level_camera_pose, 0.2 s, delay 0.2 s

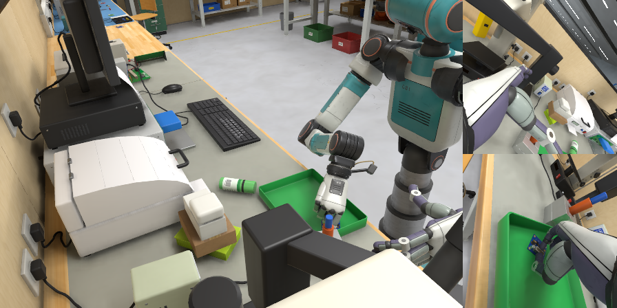R 207 708 699, -23 97 7, -27 0 -96, 0, tips 18 37 103, 20 58 104, 7 33 72, -8 29 65, -18 31 58. L 243 453 459, -72 17 67, 67 -9 74, 93, tips 14 37 105, 21 -131 99, 4 -132 103, -13 -132 99, -32 -124 77. Camera 1567, -5 55 84, 100 9 0
R552677425477597507473500404000t500500500i500500500m500500500r500500500l500500500 L561613365428517567567491574093t500500500i500500500m500500500r500500500l500500500

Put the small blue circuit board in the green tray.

R552677425477597507473500404006t500491501i498510502m500502506r499501504l500500504 Lt500500499m500500501
